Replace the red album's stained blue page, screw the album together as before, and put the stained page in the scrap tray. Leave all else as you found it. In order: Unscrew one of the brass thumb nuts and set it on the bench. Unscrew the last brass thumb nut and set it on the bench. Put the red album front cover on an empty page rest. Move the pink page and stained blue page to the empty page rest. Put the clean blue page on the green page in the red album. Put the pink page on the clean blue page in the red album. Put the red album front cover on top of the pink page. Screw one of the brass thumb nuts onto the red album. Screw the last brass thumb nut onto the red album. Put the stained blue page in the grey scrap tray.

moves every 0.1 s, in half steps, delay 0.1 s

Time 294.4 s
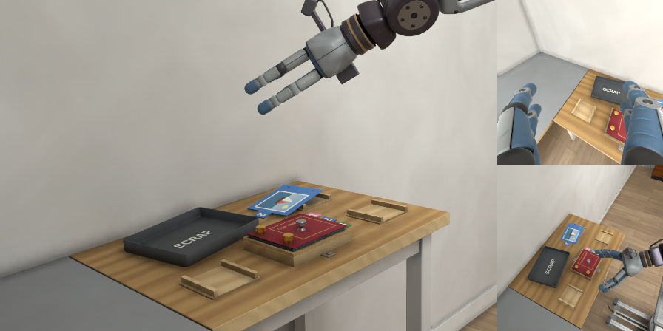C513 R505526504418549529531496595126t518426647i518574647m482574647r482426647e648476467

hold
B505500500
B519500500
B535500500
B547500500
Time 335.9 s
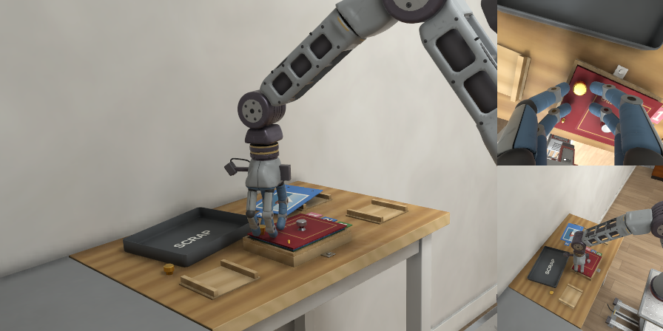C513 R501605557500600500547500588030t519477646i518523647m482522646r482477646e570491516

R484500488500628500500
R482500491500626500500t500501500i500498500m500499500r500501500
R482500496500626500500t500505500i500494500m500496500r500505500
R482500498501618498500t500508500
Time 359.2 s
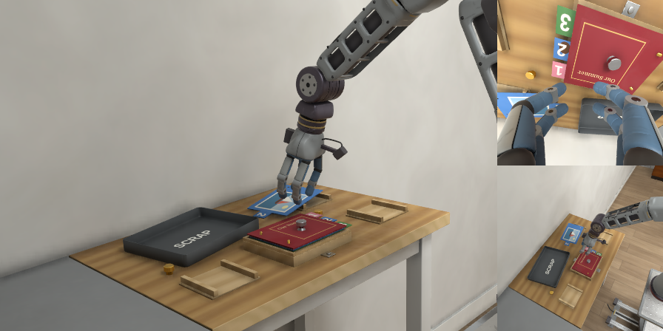C513 R518594577476595518450503413040t519472646i518528646m482528646r482472646e590482513

R476514424500486512500
R487506459
R496502491
hold
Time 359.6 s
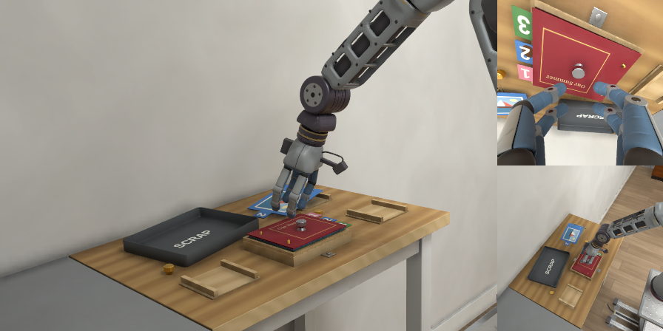C513 R513596564469593516457501410040t519472646i518528646m482528646r482472646e592480507

hold
R508518498
R515534498
R514538499
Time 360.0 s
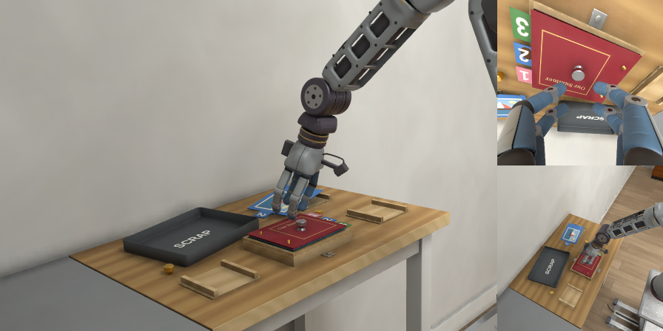C513 R514598564469594516457501410040t519472646i518528646m482528646r482472646e592480507

R506526501
R500516500
hold
R500500500
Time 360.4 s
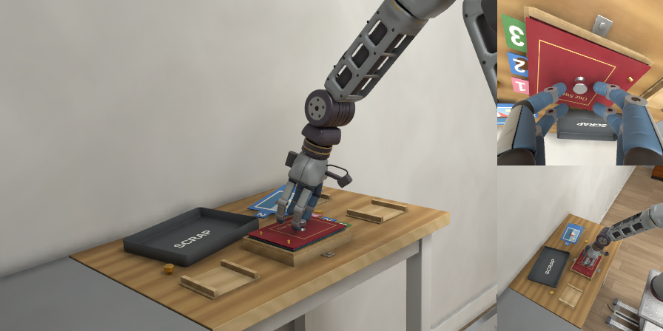C513 R516603564469594516457501410040t519472646i518528646m482528646r482472646e590481509

Rt500501500i500498500m500499500r500501500
Rt500505500i500495500m500495500r500505500
Rt500508500i500492500m500492500r500508500
Rt500510500i500490500m500490500r500510500
Rt500510500i500489500m500489500r500510500
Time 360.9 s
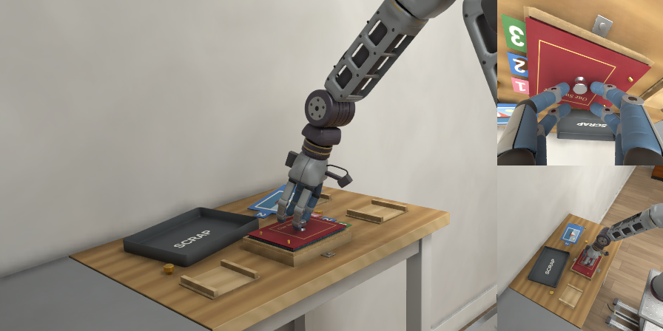C513 R516603564469594516457501410028t519478647i518522647m482522646r482478646e590481509

Rt500507498i500489497m500489497r500511497
Rt500516493i500476489m500476489r500524489
Rt500525486i500463478m500467480r500533480
Ri500465480m500476485r500524485
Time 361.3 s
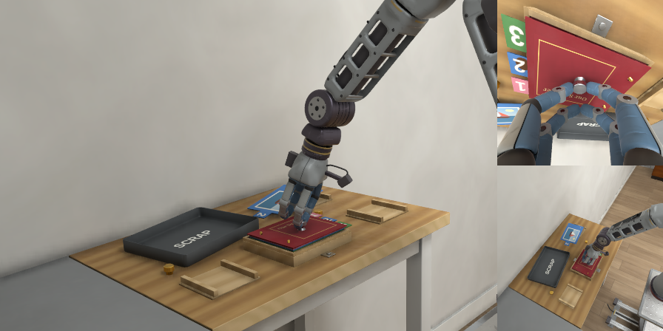C513 R516603564469594516457501410016t519485646i518516646m482506642r482494642e590481509

Rt500525488m500477487r500523487
Rt500524488m500478487r500522487
Ri500466481
Rt500523489i500467482m500479488r500521488
R500498500t500522490i500468483m500480489r500520489
R500490500
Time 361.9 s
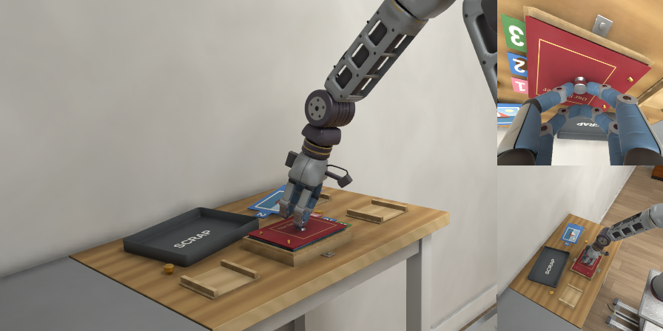C513 R516603564469594516457501410015t519485646i518516646m482505642r482495642e590481509

R500480500t500521490m500481490
R500474500i500470484m500482490r500518490
R500476500t500520491i500471486m500483491r500517491
R500484500t500519491m500484491r500516491
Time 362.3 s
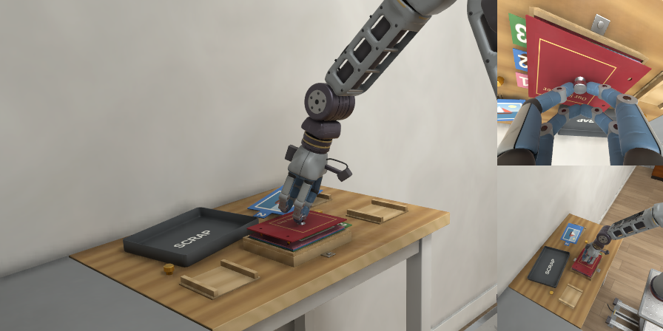C513 R516599564468594516457501410015t519485646i518516646m482505642r482495642e592480508

Ri500472486
Rt500518492i500472487m500485492r500515492
Ri500473487
R496498495
R473486472
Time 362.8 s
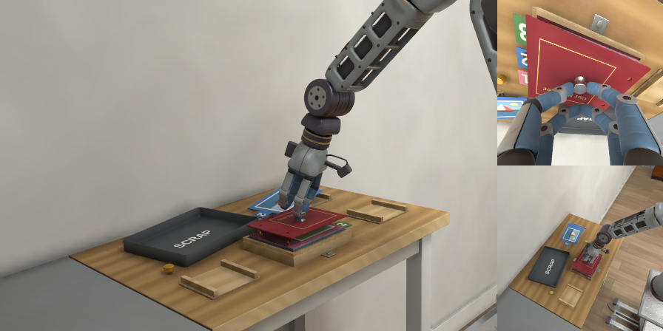C513 R516598564469594516457501410015t519485646i518516646m482505642r482495642e593480507

R447474444
R433478426499498502500
R429492421499498502500i500474488m500486493r500514493
R425500419t500517492
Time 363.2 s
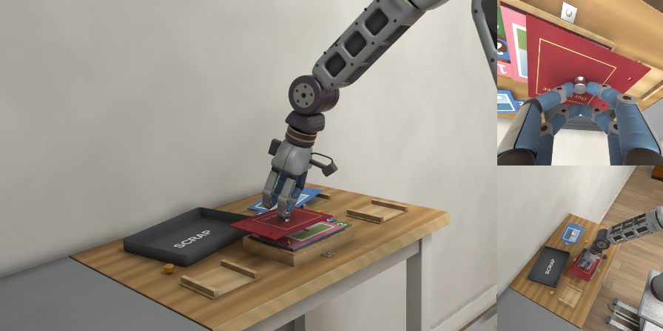C513 R505594553468593515457500410015t519485646i518516646m482505642r482495642e591479503

R424500421
R427500420499498502500
R426502422
R431514425
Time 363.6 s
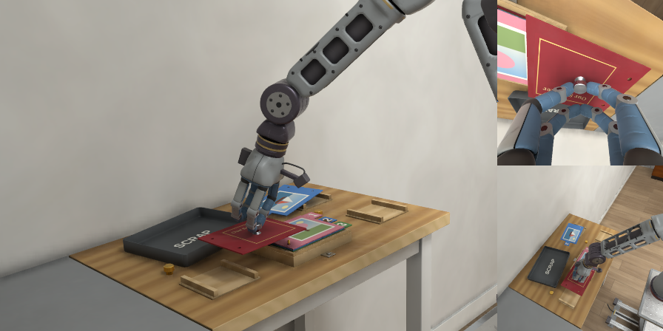C513 R490594536467593515458500409015t519485646i518516646m482505642r482495642e584481500

R439534435499498502500
R455552451
R469560467
R483550482
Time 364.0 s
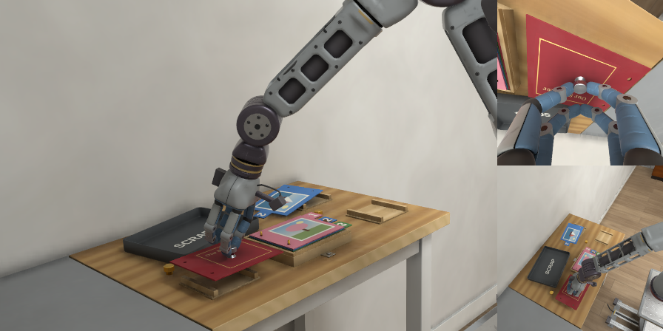C513 R477603523467593515459500409015t519485646i518516646m482505642r482495642e571486497

R494534491
R500516500
R502506501
hold
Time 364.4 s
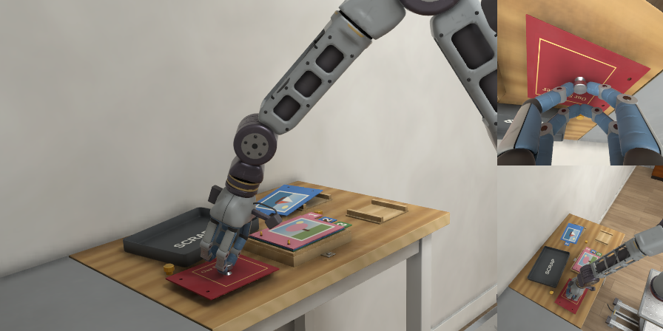C513 R477608522466593514459499409015t519485646i518516646m482505643r482495643e568488497

hold
Rt500513495i500479492m500489495r500511495
Rt500505498i500493497m500496498r500504498
Rt500499500i500499500m500501500r500499500
Ri500501500
Rt500499500
Ri500501500m500501500r500499500
Rt500497500i500502500m500502500r500498500
Rt500493500i500506500m500510502r500490502
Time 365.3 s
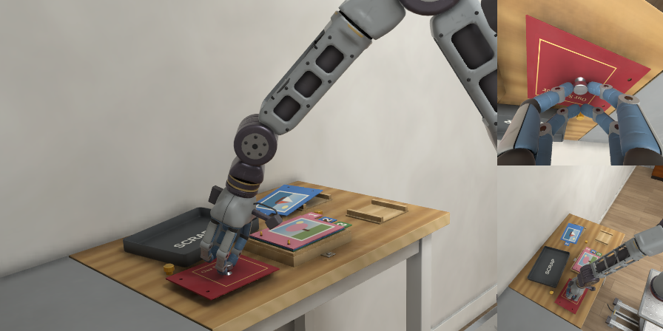C513 R477608522466593514459499409020t519483646i518519647m482508643r482492643e568488497

Rt500490500i500510499m500516502r500484502
Ri500508500m500516503r500484503
Ri500504500m500511502r500489502
Rm500506501r500494501
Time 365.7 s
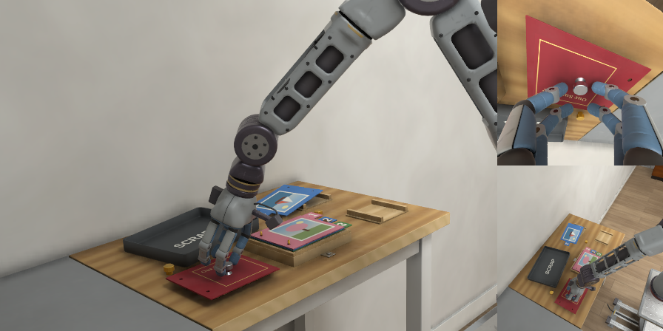C513 R477608522466593514459499409038t519473646i518527646m482521645r482479645e568488498

R502494501t500498500i500501500m500504500r500496500
R506468509t500495500i500505500m500506500r500494500
R518444520500502500500t500492500i500508500m500509500r500491500
R543450545501506498500t500492500i500509500m500509500r500491500
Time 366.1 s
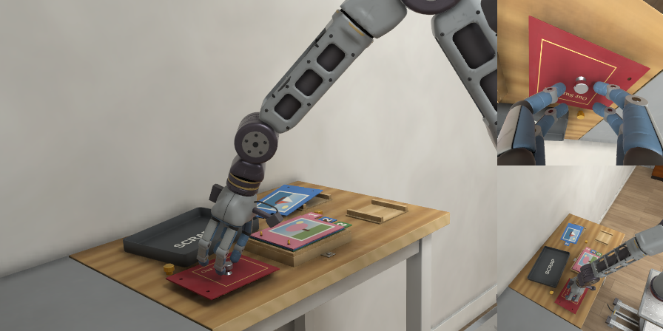C513 R478604524466593515459499409046t519469646i518530646m482530646r482470646e572486497

R566474569502510497500
R580492584502514497500
R580498587502514497500
R580502587503514495500
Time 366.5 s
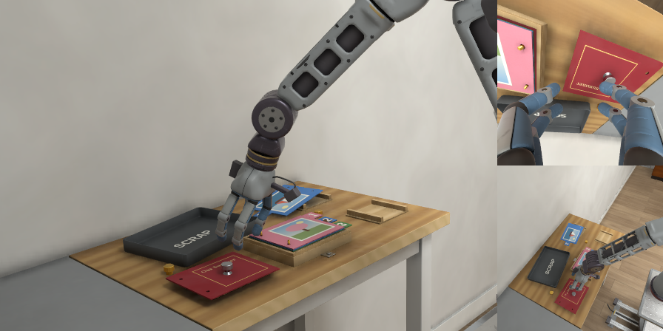C513 R489599535469593517453501412059t519463646i518537646m482537646r482463646e580483500

R579500586503516495500
R580500584503516495500
R580500584502514497500
R580500584502514497500
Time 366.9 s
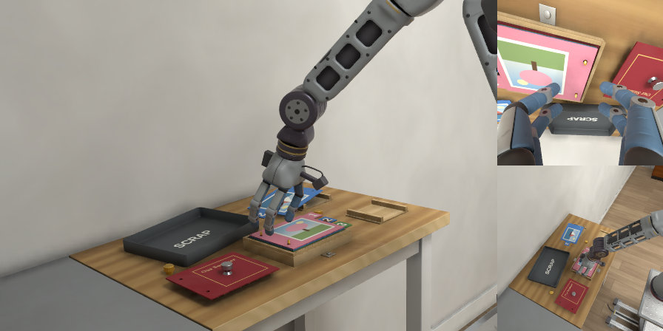C513 R506599553473594522444503417060t519463646i518538646m482537646r482463646e587481504

R579500586504514498500
R579500586505514496500
R580500584505514496500
R580500584505516496500
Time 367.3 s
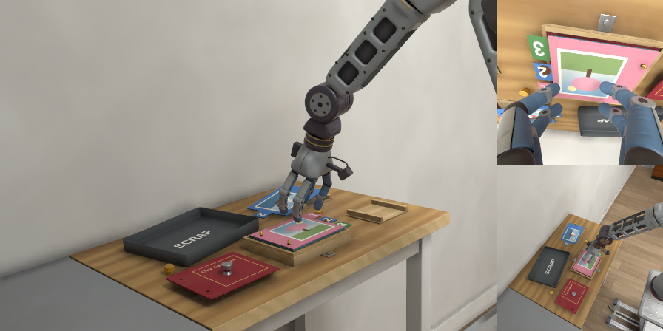C513 R522599571477594526437506423060t519462646i518538646m482537646r482463646e593480508

R580502584504516498500
R575512581504512498500
R567520571504510498500
R541516544
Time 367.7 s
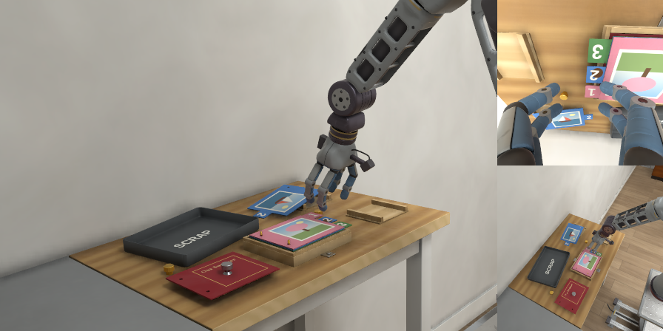C513 R539600588481594530430508430060t519462646i518538646m482537646r482463646e596480513

R516506517
hold
hold
R498522499
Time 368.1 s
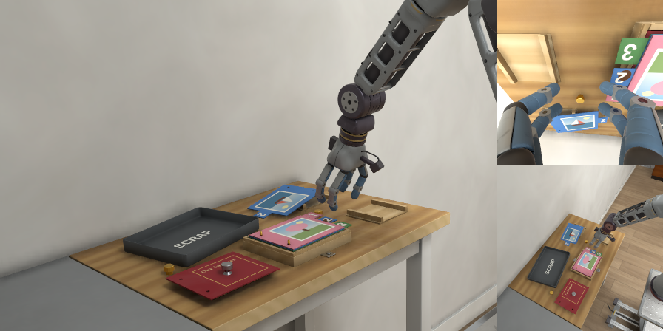C513 R544602594483593531428510431060t519462646i518538646m482537646r482463646e597481516

R497542498
R497540498
R498522499500502500500
R500514500
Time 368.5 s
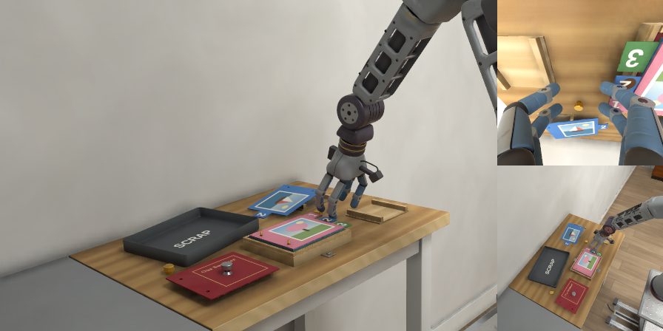C513 R543608594483593531428510431060t519462646i518538646m482537646r482463646e594483519

R498514499
R497508498
R494502494
R493500493i500502500
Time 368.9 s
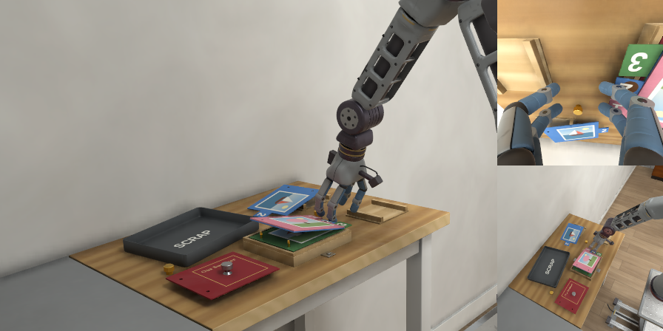C513 R543610594483593531427510432058t519462646i518537646m482537646r482463646e593483521

R493500493i500504501
R494494494i500506501
R496484495i500507501
R498462499i500507500
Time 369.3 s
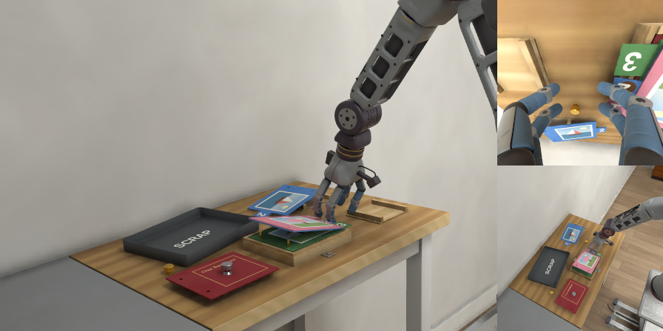C513 R542609592483593531427510432057t519462646i518535646m482537646r482463646e593483519

R500446500i500506500
R500456500i500501500
Ri500498500
Ri500497500
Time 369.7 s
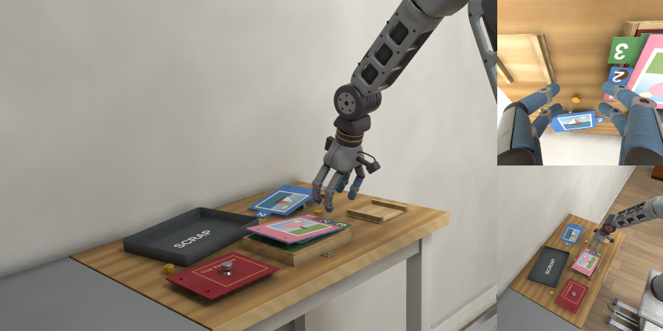C513 R542601592483593532427510432063t519462646i518541647m482537646r482463646e596481515

hold
Rt500499500i500499500m500501500r500499500
Rt500489501i500509501m500511501r500489501
Rt500467499i500531499m500532499r500468499
Rt500451490i500547491m500549491r500451491
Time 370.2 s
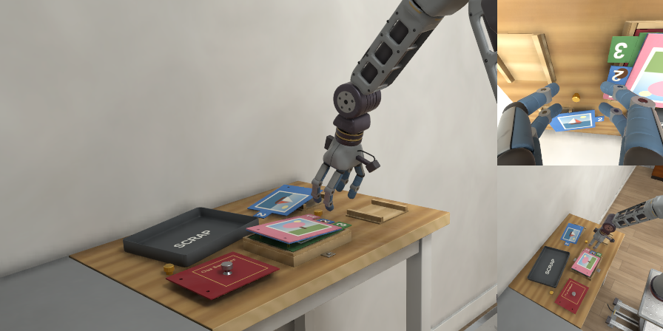C513 R542601592483593532427510432066t519459647i518540647m482540647r482460647e596481515

Rt500452480i500549483m500548484r500452484
Rt500470482i500535482m500534482r500466482
hold
Rt500490492
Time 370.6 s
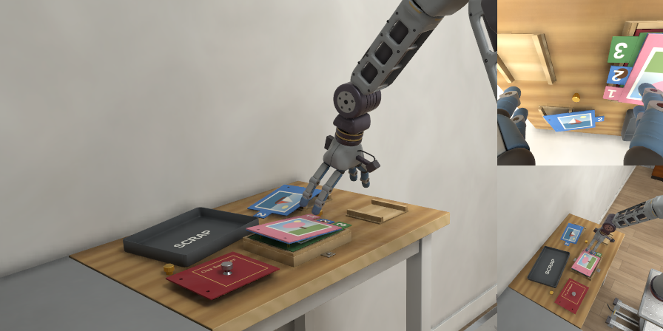C513 R542601592483593532427510432126t519409635i518595634m482595634r482405634e596481515

hold
R498498499499502502500t500511508i500498501m500498501r500502501
R480484479489526507500t500512509i500494503m500494503r500506503
R458470453477554514500t500510508i500491505m500491505r500509505
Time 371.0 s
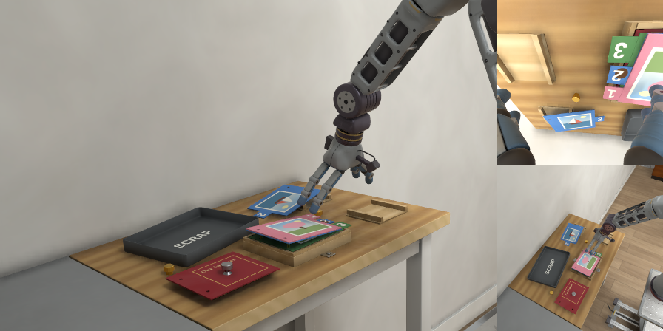C513 R542601592483593531427509432126t519402630i518600630m482598631r482402631e596481515

R443468439471576517500t500507506i500490507m500490507r500510507
R445480440469584516500t500509506i500490507m500490507r500510507
R445492440468588513500t500510507i500489508m500489508r500511508
R445498440469590509500t500504502i500489507m500493505r500507505
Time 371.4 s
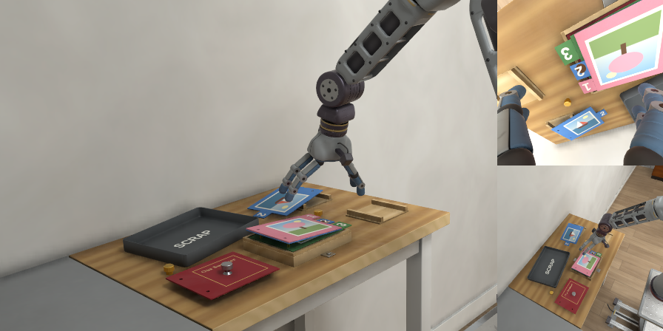C513 R532596581485596522404491473126t519416641i518588638m482587639r482413638e594480511

R442506438471590501500t500502501i500494503m500495503r500505503
R442510438474590496500t500502501i500495503m500496503r500505503
R442514438476592493500t500502501m500497502
R445514440478588489500t500499500i500498501m500496502
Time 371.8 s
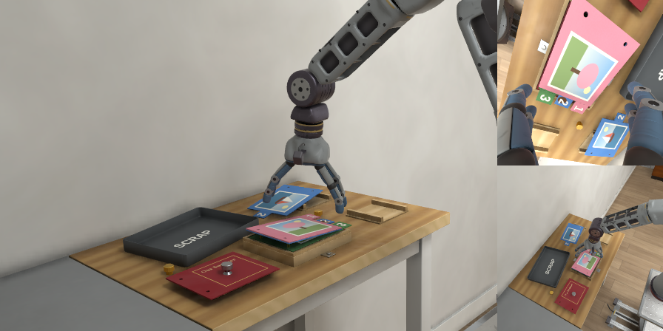C513 R520596568493599509408490537126t519421644i518578644m482579644r482421644e587483512

R461512460486560492500t500506502i500488504m500487504r500513504
R484506483t500501501i500499500m500499500r500500499
Ri500503499m500503499r500497499
Rm500506498r500494498
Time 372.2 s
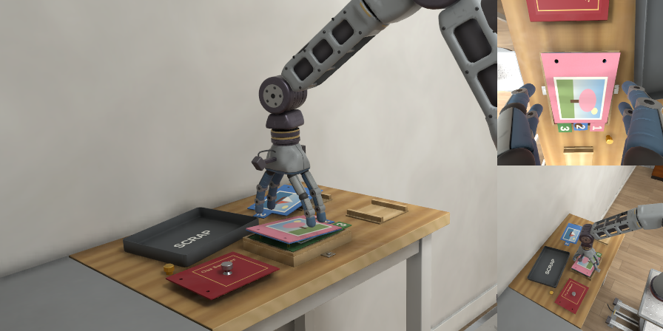C513 R513599560500600501432499573126t519425646i518571647m482571647r482429647e579486513

hold
hold
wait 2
R501522503493502507500
R503544507486504515500
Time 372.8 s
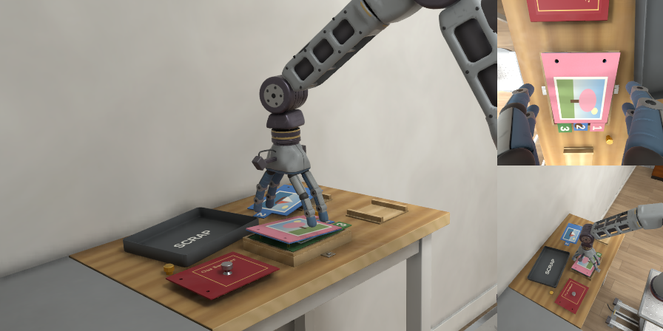C513 R513599560500600501431499573126t519423645i518577645m482577645r482423645e579486513

R503550507488504512500
R502538501
R498522499499500502500
hold
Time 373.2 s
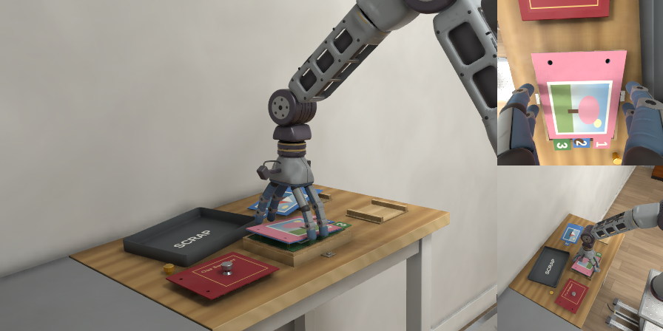C513 R513607560493600494433500574126t519423645i518577645m482577645r482423645e578488518

hold
Rt500505501i500498501m500497501r500502501
Rt500508501i500495501m500494501r500505501
Rt500510501i500491501m500491501r500508501
Rt500505501i500493501r500507501
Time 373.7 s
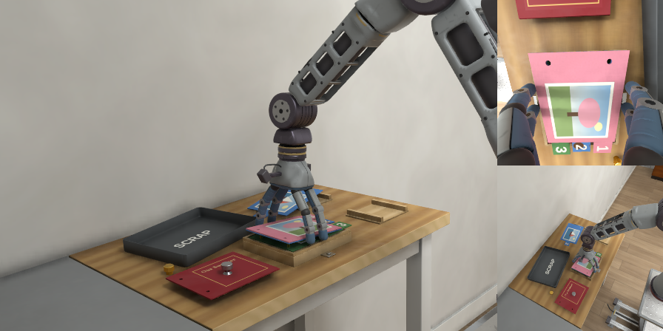C513 R513608560493600494433500574126t519429646i518573646m482572646r482427646e577488518

Rt500498500i500499500m500500501r500503500
Rt500503502i500493503m500493503r500506503
Rt500507503i500489504m500488504r500510504
Rm500489503r500511503
Rt500506502
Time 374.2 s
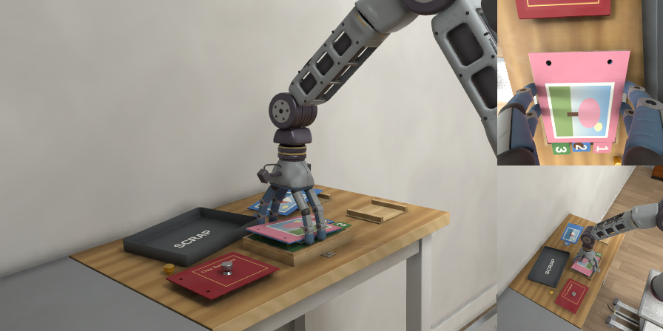C513 R513608560493600494433500574125t519430647i518570647m482570647r482430647e577488518

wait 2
R506476506
R517452515
R540442534501500498500
R559456553502500497500
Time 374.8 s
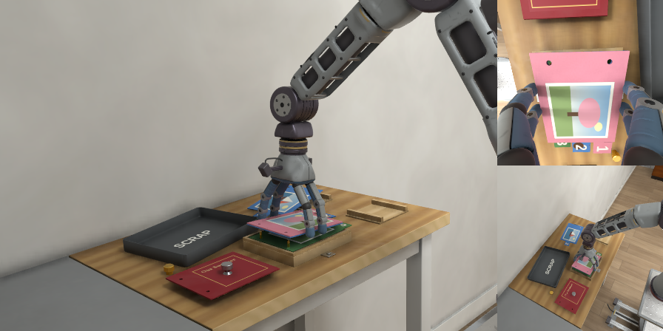C513 R515603562492600494433499574125t519430647i518570647m482570647r482430647e580486517

R577474566
R581492571504500498500
R584500573505502496500
R583500572504502493500
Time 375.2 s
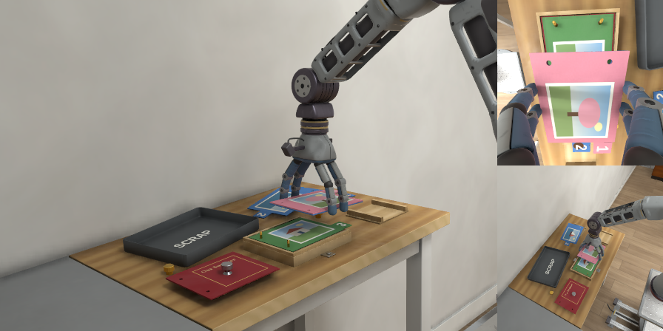C513 R529597574494600495433499574125t519430647i518570647m482570647r482430647e588484518

R584500573504500493500
R583500572503500495500
R583500572505500496500
R581506571505502496500
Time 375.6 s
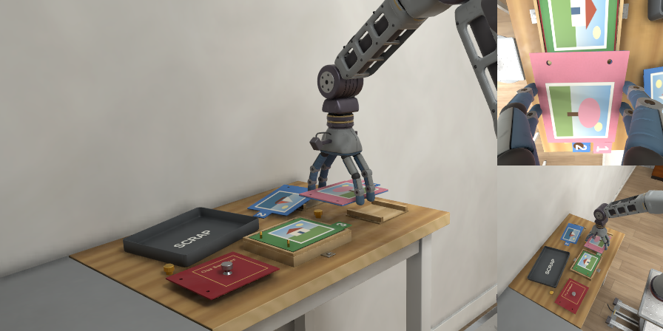C513 R546597589497600498434500575125t519430647i518570647m482570647r482430647e593485524

R573524561
R562546552502500497500
R546560540
R532562529
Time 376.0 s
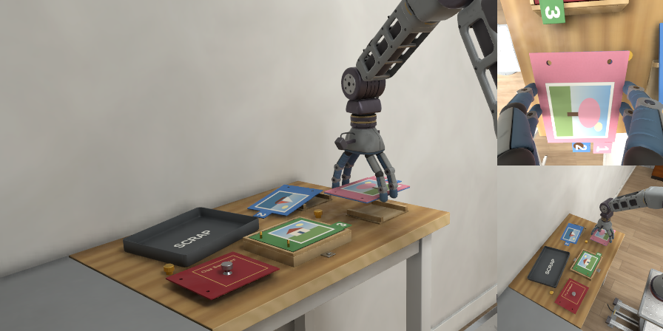C513 R562602602499600500434500575125t519430647i518570647m482570647r482430647e596487531

R515550514
R505534503t500504501i500493502m500492502r500508502
R501516498t500501501i500498501m500497501r500503501
R500506500t500499500i500501500m500501500r500499500
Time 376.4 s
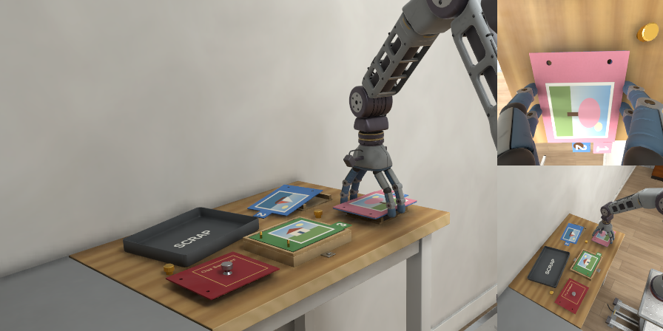C513 R566613606500600500434500575125t519430647i518570647m482570647r482430647e596491538

hold
Rt500499500i500501500m500501500r500499500
hold
Rt500497499i500503499m500503499r500497500
Rt500496499i500504499m500504499r500495499
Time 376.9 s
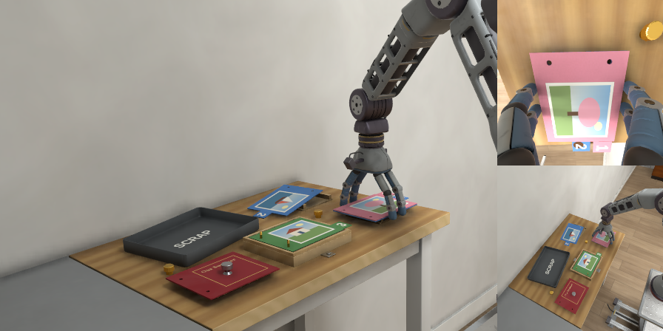C513 R566613606500600500434500575126t519428647i518573646m482572647r482428646e595491538

Rt500496498m500504499
Ri500502499
hold
hold
Ri500501500
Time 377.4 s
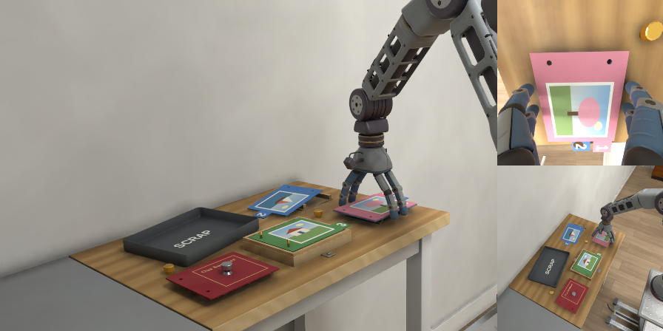C513 R566613606500600500434500575126t519423645i518577645m482577645r482423645e595491538

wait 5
R492468505
R484436511502504501500
R466420524503522502500
R456430534507542504500
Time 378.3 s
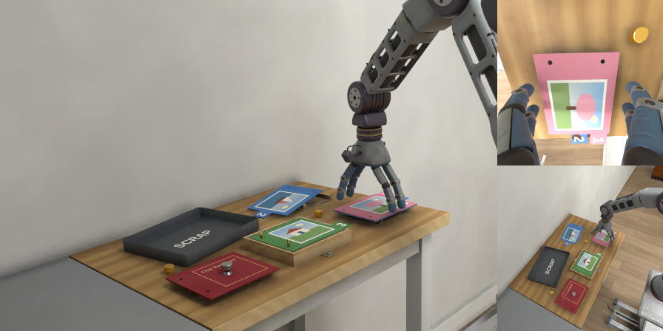C513 R564607607500600501435499576126t519423645i518577645m482577645r482423645e596489536

R450450535509566508500
R458468530512582512500
R462484528511590516500
R463488526512590519500
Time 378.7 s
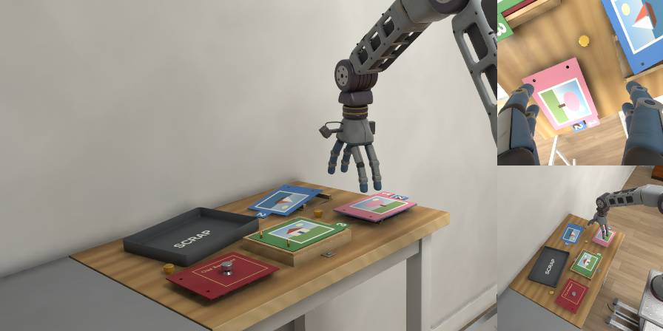C513 R555596613496600507472492596126t519423645i518577645m482577645r482423645e595489534

R463492526509590520500
R463492526506592520500
R462494528504592521500
R459496529499590521500
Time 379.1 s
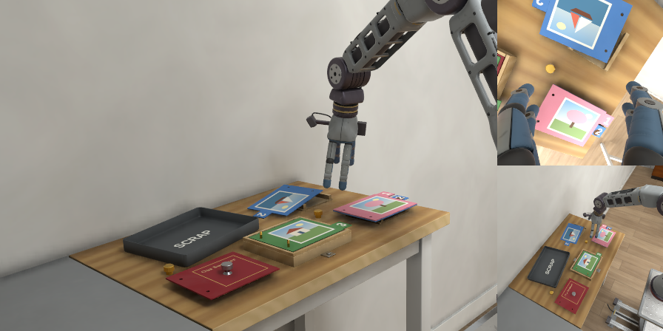C513 R547594619491598518536486592126t519423645i518577645m482577645r482423645e593489533

R459500529496590518500
R458502530493592515500
R456504529491592511500
R457508532489592507500
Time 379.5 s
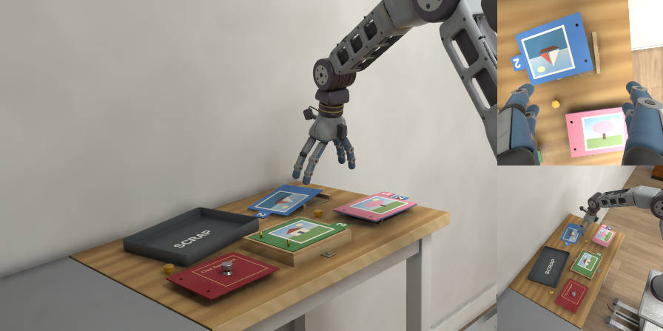C513 R539593625491597522585496552126t519423645i518577645m482577645r482423645e588493537

R456510534488592504500
R454512533487592502500
R454514533491592499500
R453518535494588499500
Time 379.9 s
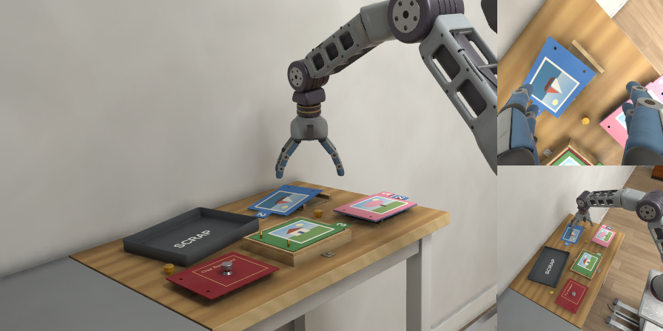C513 R530595632500599516599501490126t519423645i518577645m482577645r482423645e579502546

R449534537497576498500
R452546536498560496500
R469538523499536497500
R488514509
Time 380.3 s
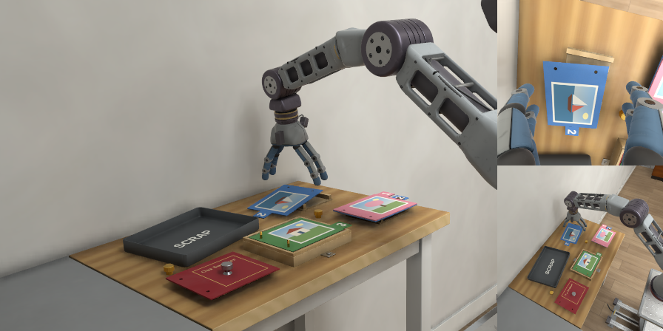C513 R520602639509599510580499440126t519423645i518577645m482577645r482423645e568519557

hold
hold
R501522498
R499544497503500499500
